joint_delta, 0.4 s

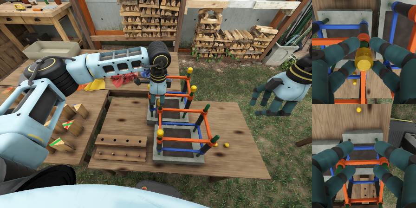R joints 96 67 -80 111 -82 103 37, 433 -291 465, 0 0 -100, -99 -13 0, 25, tips 19 -20 131, 19 21 131, -19 21 130, -19 -20 131. L joints 85 30 -84 99 -94 94 77, 463 76 374, 0 0 -100, 99 15 0, 10, tips 19 14 130, 19 -13 130, -19 -18 132, -19 18 132. Torso joints 816. Base. Camera 128 13 798, 59 13 -80, 20 -98 0

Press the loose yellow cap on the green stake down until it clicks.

R500500500500500500500499t500500500i500500500m500500500r500499500 L501502502502502501501512t500508500i500491501m500499498r500500498 B500500500
